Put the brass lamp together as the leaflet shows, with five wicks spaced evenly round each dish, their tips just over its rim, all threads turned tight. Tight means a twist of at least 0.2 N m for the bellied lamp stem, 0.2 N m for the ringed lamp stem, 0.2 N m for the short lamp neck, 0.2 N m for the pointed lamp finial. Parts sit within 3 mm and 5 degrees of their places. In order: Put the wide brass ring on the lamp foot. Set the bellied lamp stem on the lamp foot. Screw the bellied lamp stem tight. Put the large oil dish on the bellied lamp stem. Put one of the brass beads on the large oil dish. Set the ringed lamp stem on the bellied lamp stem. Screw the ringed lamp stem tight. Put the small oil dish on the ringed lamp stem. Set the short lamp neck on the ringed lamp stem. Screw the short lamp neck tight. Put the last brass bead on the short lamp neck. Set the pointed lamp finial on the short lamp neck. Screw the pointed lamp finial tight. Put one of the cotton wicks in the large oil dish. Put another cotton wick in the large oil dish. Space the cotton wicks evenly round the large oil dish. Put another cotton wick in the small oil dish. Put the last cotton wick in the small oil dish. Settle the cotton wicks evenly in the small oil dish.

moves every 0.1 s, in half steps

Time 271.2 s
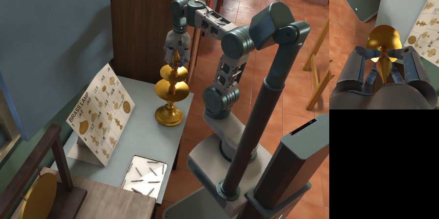C546 R529712532500600500419500559032t500474658i526500657m500526658r475500657e576647477

R500500500500388500500
R500500500500388500500
R500500500500388500500
R500498500500388500500
R500498500500388500500
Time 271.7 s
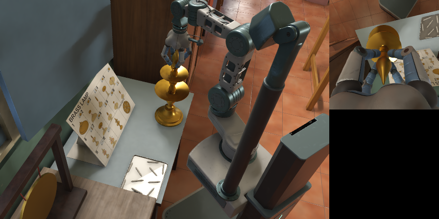C546 R529712532500600500408500460032t500474658i526500657m500526658r475500657e580647481

R500500500500388500500
R500500500500388500500
R500500500500388500500
R500500500500392500500
R500500500500412500500
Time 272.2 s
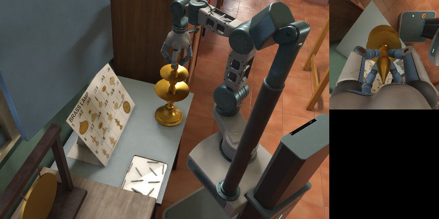C546 R529712532500600500488500401032t500474658i526500657m500526658r475500657e583647485

R501500502500436500500
R501500502501466502500
R500500500
R502500499500500500500
hold
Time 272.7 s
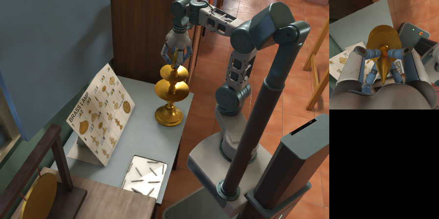C546 R529712532500600500518500402032t500474658i526500657m500526658r475500657e584647486

R500500500
Rt500505500i496500500m500495500r504500500
hold
R500500500500506500500t500505500i496500500m500495500r504500500
R500500500500522500500t500505500i496500500m500495500r504500500
R500500500500540500500t500501500i496500500m500495500r504500500
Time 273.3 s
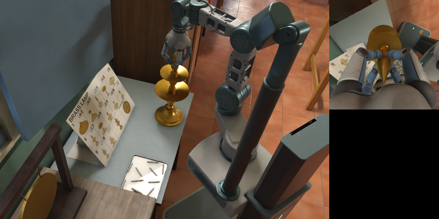C546 R529712532500600500511500401022t500479658i521500657m500520658r479500657e584647486

R500500500500570500500i496500500m500499499r499500500
R500500500500598500500t500502499i499500500m500498499r501500500
R500500500500610500500t500509497i492500496m500489495r510500496
R500500500500614500500t500514493i483500491m500480490r520500490
R500500500499614498500t500517491i477500487m500474485r525500486
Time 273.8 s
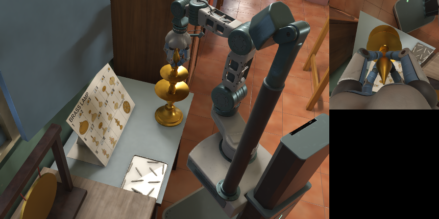C546 R529713532500600500431500427018t500481658i518500657m500519658r481500657e582647483

R500500500499612498500
R500500500500612500500r523500487
R500498500500614500500
R500498500500614500500
R500500500500612500500
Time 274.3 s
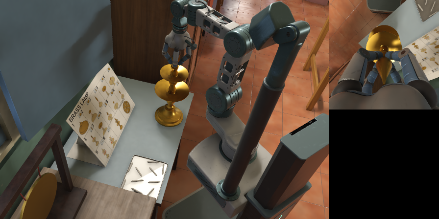C546 R529713532500600500403500524017t500482657i518500657m500518657r481500657e577647479

R502498499500612500500
R502498499499612498500
R502500499499612498500
R502498499500614500500
R502498499500614500500
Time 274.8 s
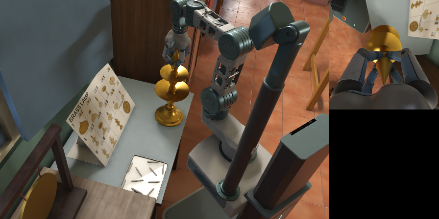C546 R528713533500600500472500596017t500482657i518500657m500518657r481500657e572647475

R502500499500612500500
R502498499500612500500
R502498499500612500500
R502500499500612500500
R501498497500614500500
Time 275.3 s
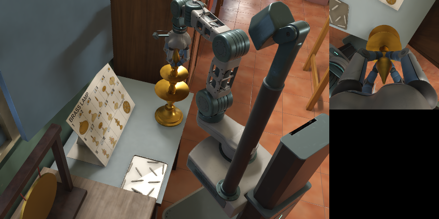C546 R528713533500600500569500572017t500482657i518500657m500518657r481500657e566647471

R501498497500614500500
R501498497500612500500
R501498497500612500500
R501498497500608500500
R501498497499590498500
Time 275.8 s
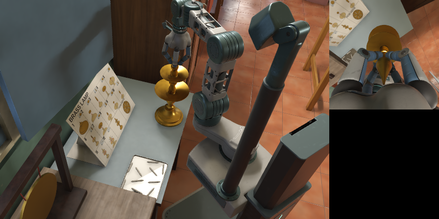C546 R529713533500600500597500477017t500482657i518500657m500518657r481500657e561647468

R501498497499564498500
R501498497500534500500
hold
hold
hold
Rt500508496i489500494m500487494r512500494
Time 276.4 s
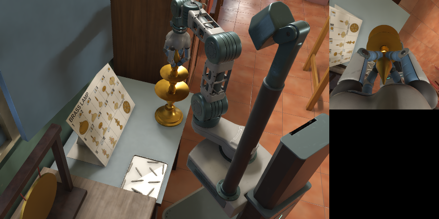C546 R529713533500600500585500448017t500482657i518500657m500518657r481500657e559647467

R501498497500492500500t500499500i499500500m500499500r499500500
R501498497500472500500t500498500i502500500m500502500r498500500
R499500498500448500500t500496500i504500500m500504500r496500500
R499500498500420500500t500495500i506500500m500507500r494500500e519500511
R500500500500398500500t500495499i506500499r495500500
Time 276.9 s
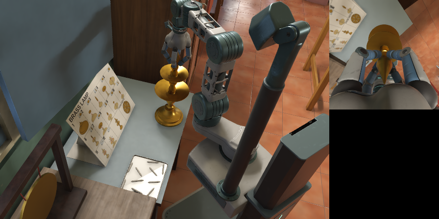C546 R528713532500600500598500482027t500477658i523500657m500522658r477500657e561647468

R501500502500386500500t500497500i504500500
R500500500498384501500t500499500i501500500r499500500
R500500500498386501500
R501500502500386500500
R501500502500386500500
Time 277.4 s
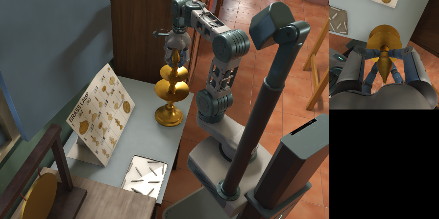C546 R529713532500600500564500577034t500474657i526500657m500526658r474500657e567647471

R500500500500386500500
R500500500498386501500
R500500500498386501500
R500500500500386500500
R500500500500386500500
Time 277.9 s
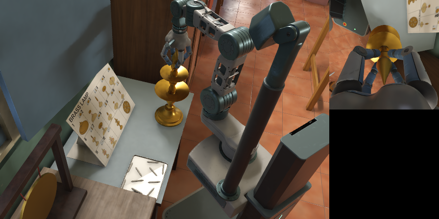C546 R529713532500600500463500593034t500474657i526500657m500526658r474500657e573647475

R502500499500386500500
R500500500500386500500
R500500500500386500500
R500500500498386501500
R501500502498386501500
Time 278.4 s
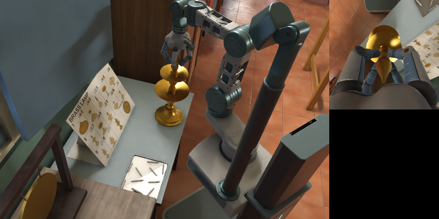C546 R529713532500600500401500513034t500474657i526500657m500526658r474500657e578647480

R501498502500388500500
R500498500500388500500
R499500498500386500500
R500500500501386502500
R500500500501386502500
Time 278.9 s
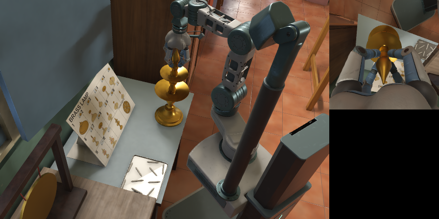C546 R529713532500600500440500420034t500474657i526500657m500526658r474500657e582647484

R500500500500386500500
R500500500500390500500
R500500500500410500500
R502500499500434500500
R500500500500464500500
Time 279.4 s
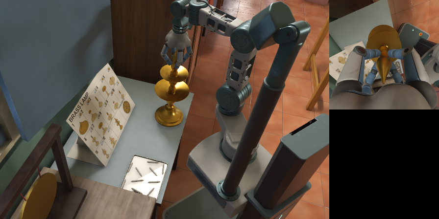C546 R529713532500600500525500403034t500474657i526500657m500526658r474500657e584647487

hold
hold
hold
R500500500500502500500t500505500i496500500m500494499r504500500
R500500500500506500500
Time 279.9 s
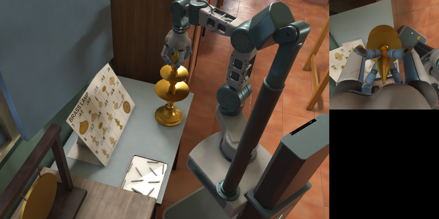C546 R529713532500600500529500404028t500476657i524500657m500524658r476500657e584647487

R500500500500522500500t500505500i496500500m500494499r504500500
R500500500500542500500t500505500i496500500m500495500r504500500
R500500500500574500500t500502500i496500500m500496500r504500500
R502500499500600500500t500499500i496500500m500501500r504500500
R500500500500612500500i495500500r499500500
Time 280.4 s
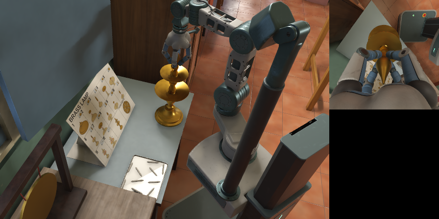C546 R529713532500600500467500406023t500479658i520500658m500520658r479500658e583647485

R500500500500614500500t500508497i493500497m500491496r508500496
R500500500500616500500t500514494i484500491m500481491r518500491
R500500500500616500500t500517491i477500485m500475486r525500486
R500500500499616498500t500516492i478500487
R500500500499614498500t500515492
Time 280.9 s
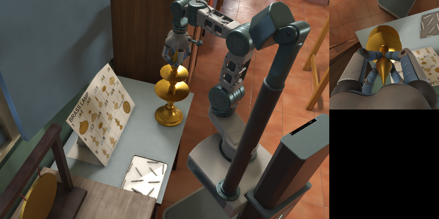C546 R529713532500600500401500484018t500482657i518500657m500518657r481500657e580647481

R500498500500614500500
R500498500500616500500
R500498500500616500500
R502498499500616500500
R502498499500614500500
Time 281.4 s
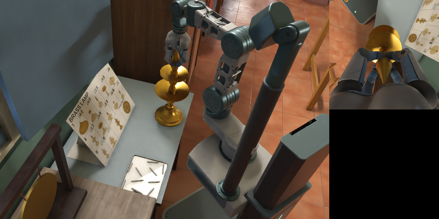C546 R528713532500600500439500579018t500482657i518500657m500518657r481500657e575647477

R502498499500614500500
R502498499500616500500
R502498499500616500500
R502498499498616501500
R502498499500616500500
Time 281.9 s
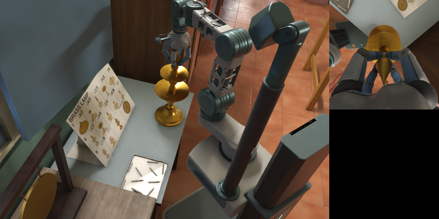C546 R528713533500600500541500591018t500482657i518500657m500518657r481500657e569647473

R502498499500614500500
R501498497500614500500
R501498497500616500500
R501498497500616500500
R501498497500614500500
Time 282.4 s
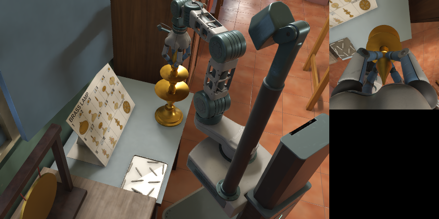C546 R529713533500600500600500508018t500482657i518500657m500518657r481500657e563647469

R501498497500610500500
R501498497500590500500
R501498497500566500500
R501498497500536500500
hold
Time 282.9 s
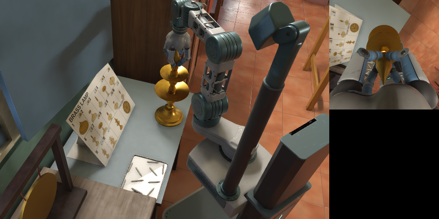C546 R529713533500600500586500448018t500482657i518500657m500518657r481500657e560647467

hold
hold
R502500499500500500500i479501488m501476486r523501487
hold
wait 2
R499498498500496500500t500509496i487501494m500485493r514501493
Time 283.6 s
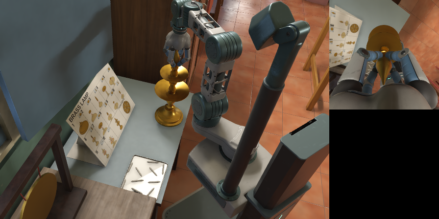C546 R529713533500600500585500448018t500482657i518500657m500518657r481500657e560647467

R499498498500490500500t500502499i498500499m500497499r502500499
R499498498500470500500t500498500i502500500m500502500r498500500
R499500498500446500500t500496500i503500500m500504500r496500500
R499500498500418500500t500495500i505500500m500505500r495500500
R500500500500396500500t500495500i506500499m500505500
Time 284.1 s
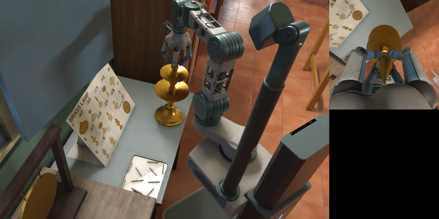C546 R528713532500600500600500493028t500476657i523500657m500523657r476500657e562647468

R500500500500386500500t500497500r497500500
R501500502500384500500i502500500
R501498502500384500500
R502500499500384500500
R502500499500384500500
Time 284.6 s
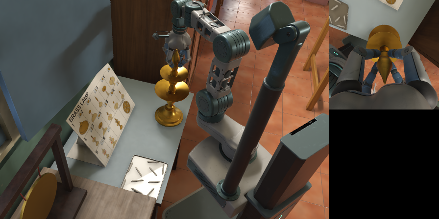C546 R529713532500600500553500585032t500474657i526500657m500526657r474500657e567647471

R500500500500384500500
R501500502500384500500
R501500502500384500500
R500498500500384500500
R500498500499384498500
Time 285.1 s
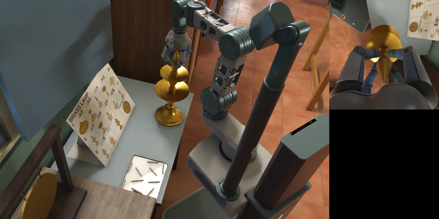C546 R529713532500600501450499586032t500474657i526500657m500526657r474500657e573647475

R500500500499384498500
R500500500498388501500
R501500502498408501500
R501500502500434500500
R500500500500464500500
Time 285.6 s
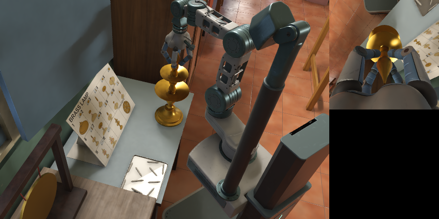C546 R529713533500600500402500521032t500474657i526500657m500526657r474500657e577647479

hold
hold
hold
R500500500500502500500t500504500i496500500m500496500r504500500
R500500500500506500500
R500500500500522500500t500504500i496500500m500496500r504500500
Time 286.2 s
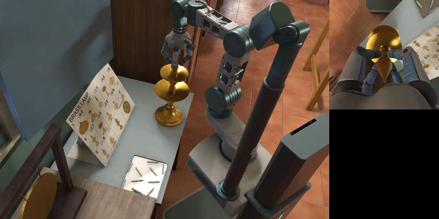C546 R529713533500600500402500521027t500477657i523500657m500523657r477500657e577647479

R500500500500544500500t500504500i496500500m500496500r504500500
R500500500500576500500t500504500i496500500m500496500r504500500
R500500500500604500500t500504500i495500500m500498500r504500500
R500500500500616500500t500501500i499500500r501500500
R500500500500618500500t500505497i490500495m500489495r509500495
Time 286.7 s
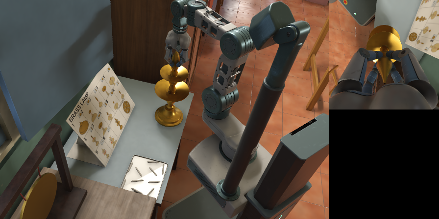C546 R529713533500600500443500582021t500481658i520500658m500521658r480500658e573647476

R500500500500620500500t500511494i482500490m500481490r518500490
R500500500500620500500t500515492i476500486m500476486r523500487
R500498500500620500500
R500498500500620500500r521500488
R500498500500620500500
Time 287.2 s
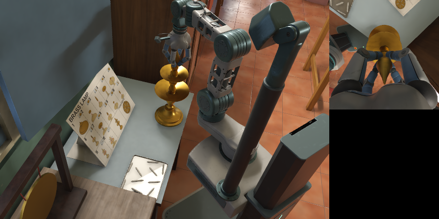C546 R529713532499600500548500588018t500482656i519500657m500519657r482500657e567647471

R500498500499620498500
R500498500499620498500
R500498500500618500500
R502498499502606499500
R502498499502592499500
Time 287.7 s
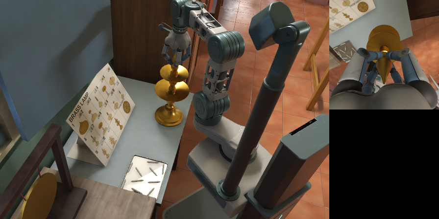C546 R529713533500600500600500501018t500482657i519500657m500518657r482500657e562647468

R502498499500578500500
R502498499500564500500
R500498500500542500500
R500498500500522500500
R502498499500512500500
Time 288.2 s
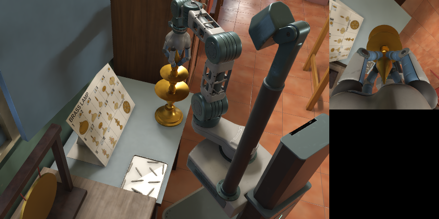C546 R528713533500600500589500455018t500482657i519500657m500519657r482500657e559647467

R502498499500512500500
R502498499500512500500
R502498499500512500500m500478488
hold
hold
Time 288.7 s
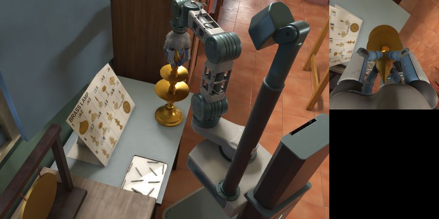C546 R529713532500600500586500448018t500482657i519500657m500519657r482500657e559647467

Rt500511495i482500491m500484492r516500492
Rt500504498i494500497m500494497r506500497
Rt500499500i501500500m500501500r499500500
Rt500497500i503500500m500503500r497500500
Rt500496500i504500500m500505500r495500500
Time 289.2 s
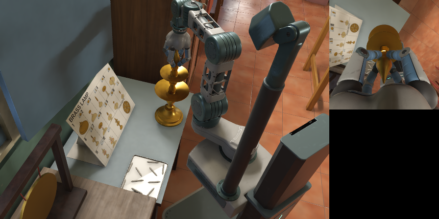C546 R529713532500600500585500448024t500478657i522500657m500521657r479500657e559647467

Rt500487500i513500500m500513500r486500500
Rt500487500
Rt500492500i508500500r492500500
Rt500498500
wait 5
R500498500
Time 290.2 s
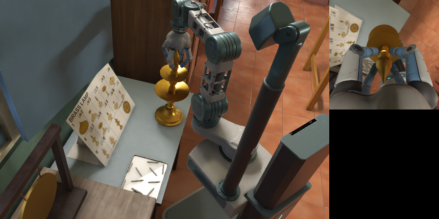C546 R529713532500600500585500448048t500466657i533500658m500533657r467500657e559647467

R500484500
R500468500
R501450502
R501440502
R500448500
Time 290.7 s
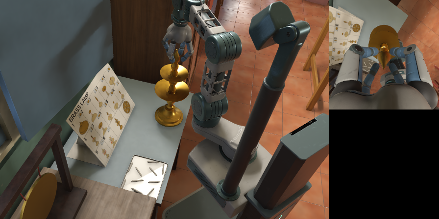C546 R529703533500600500585500448048t500466657i533500658m500533657r467500657e559647467

R500464500
R500482500
hold
hold
R500488500t500505500i494500500m500495500r505500500
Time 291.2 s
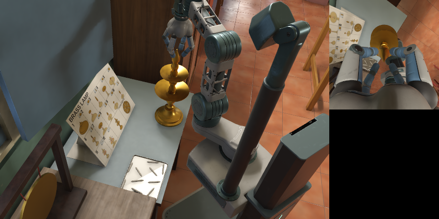C546 R529698532500600500585500448048t500466657i533500658m500533657r467500657e559647468

R500472500t500511500i488500500m500489500r511500500
R500460500t500511500i488500500m500489500r511500500
R497458499500498500500t500512500i489500500m500489500r511500500
R486474494499486498500t500505500i494500500m500496500r504500500
R471498487496472497500t500504500i496500500m500496500r504500500
